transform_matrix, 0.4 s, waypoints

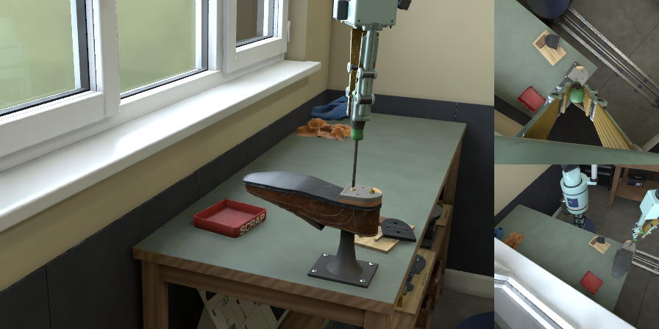R 631 591 1147, 0 0 -100, -25 97 0, 31. Base. Camera 692 1876 1429, 12 -94 -31, -99 -13 2
matrix: -0.968 -0.251 0.002 0.631 -0.251 0.968 0.002 0.591 -0.002 0.002 -1.000 1.147; gripper: 0.031
base: 0.000 0.000 0.000

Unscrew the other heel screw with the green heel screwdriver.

matrix: -0.919 0.395 0.003 0.630 0.395 0.919 0.000 0.590 -0.002 0.001 -1.000 1.146; gripper: 0.000
